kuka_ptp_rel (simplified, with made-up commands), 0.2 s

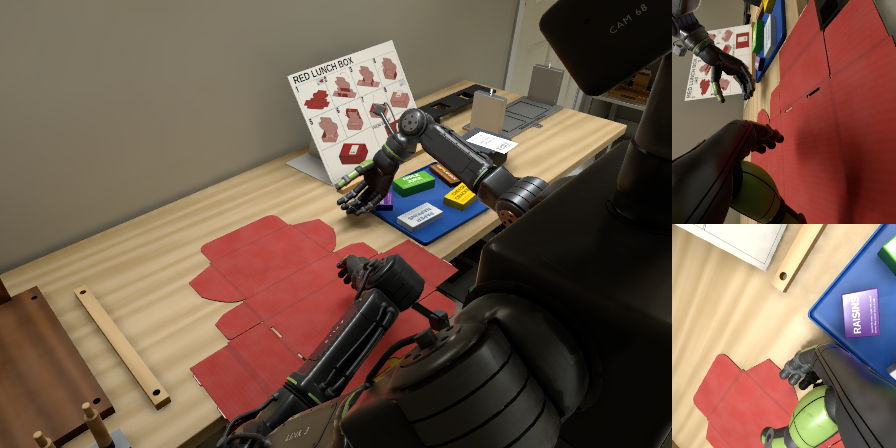R joints 47 21 -9 61 56 -85 91, 644 -211 887, 22 93 -29, 28 -35 -90, 60, tips 14 9 125, 21 84 125, 4 84 125, -12 85 122, -28 86 109. L joints 38 20 -71 122 2 -84 9, 416 -6 844, 49 29 -82, -53 85 -2, 96, tips 15 12 123, 21 -105 124, 4 -106 125, -13 -107 122, -28 -104 102. Torso joints 402. Base. Camera -58 435 1482, 61 -54 -58, -68 -73 -3

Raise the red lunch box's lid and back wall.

R: PTP_REL {A1 -0.07, A2 0.02, A3 0.01, A4 0.17, A5 0.01, A6 -0.05, A7 0.10}
R: GRIP(59.9)
L: PTP_REL {A1 -0.07, A2 -0.05, A3 -0.08, A4 0.05, A5 -0.13, A6 -0.07, A7 0.04}
